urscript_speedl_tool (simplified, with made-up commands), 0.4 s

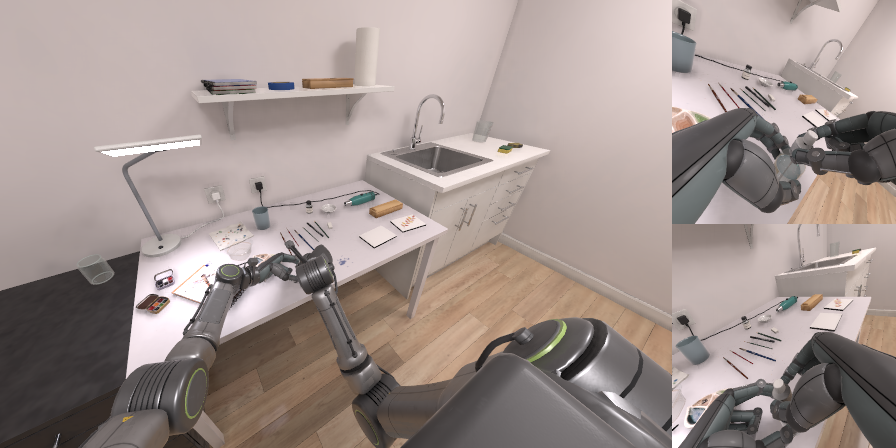R -111 561 591, -56 71 44, 62 0 78, 11, tips 17 34 148, 18 74 149, 8 53 75, -12 51 67, -26 49 60. L -118 612 591, 88 47 0, 0 0 -100, 36, tips 19 -28 148, 28 -82 149, 8 -82 149, -12 -51 66, -26 -50 60. Head -32 34. Camera 674, 0 56 83, 100 0 0

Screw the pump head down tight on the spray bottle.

right: speedl(in_tool([-0.002, 0.000, 0.001, 0.17, 0.00, -0.16]), a=5)
right: rq_move(226)
right: set_thumb([-0.008, -0.050, 0.013])
right: set_index([-0.008, 0.047, 0.017])
right: set_middle([0.000, 0.000, 0.000])
right: set_ring([0.000, 0.000, 0.000])
right: set_little([0.000, 0.000, 0.000])
left: speedl(in_tool([0.000, 0.000, 0.000, 0.00, 0.00, 0.00]), a=5)
left: rq_move(206)
left: set_thumb([0.000, 0.000, 0.000])
left: set_index([0.000, 0.000, 0.000])
left: set_middle([0.000, 0.000, 0.000])
left: set_ring([0.000, 0.000, 0.000])
left: set_little([0.000, 0.000, 0.000])
set_head([0.00, 0.00])
